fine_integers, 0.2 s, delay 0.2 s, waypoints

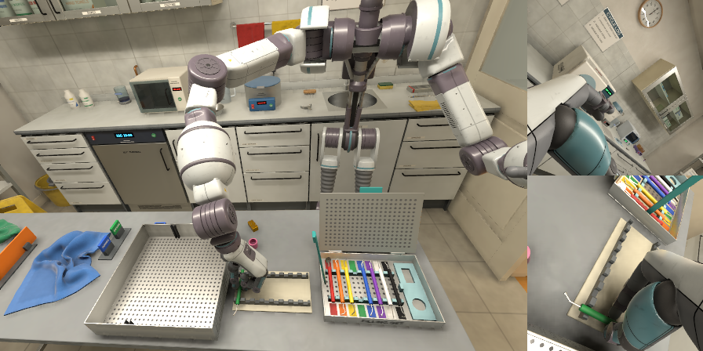R 786 -326 33, 18 -33 -93, -3 94 -34, 0, tips 21 43 154, 24 72 156, 8 55 93. L 760 229 410, 23 -97 1, -97 -23 -12, 119, tips 21 14 152, 30 -130 154, 6 -130 154. Base. Camera 1140 -125 703, -77 -22 -60, -22 97 -8
78640,-32635,3288,-871,29262,-5158,0,2135,4328,15353,2412,7218,15551,844,5458,9263,75982,22946,41016,13216,-11828,14689,11900,2143,1354,15193,2993,-12958,15361,579,-13009,15449,0,0,0

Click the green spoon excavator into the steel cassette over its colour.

78644,-32746,3192,-869,29270,-5163,48,2220,5331,15081,2557,6129,15210,844,5458,8963,76014,22923,40951,13155,-11776,14729,11900,2136,1348,15195,2994,-12955,15362,578,-13005,15449,-17,-2,0
